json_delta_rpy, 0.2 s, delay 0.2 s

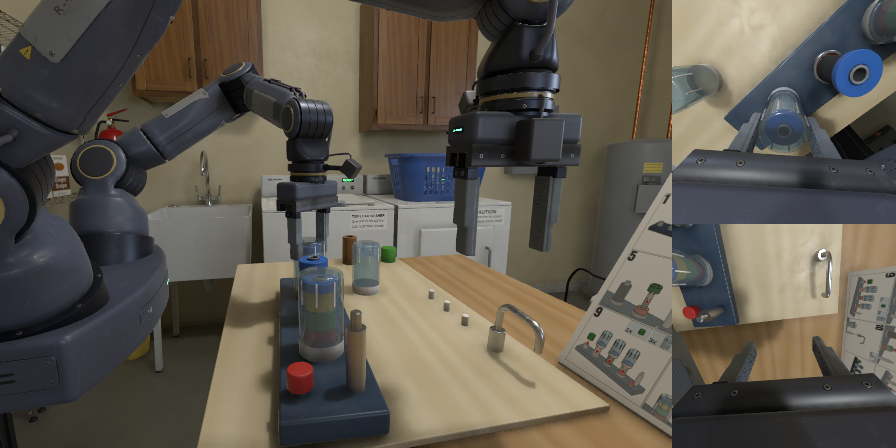R 570 -362 204, 0 0 -100, 100 -9 0, 72. L 435 -46 128, 0 0 -100, -80 -60 0, 58. Base. Camera 315 -646 280, 27 95 -17, 96 -27 0

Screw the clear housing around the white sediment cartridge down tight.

{"left": {"grip": 0.70}}
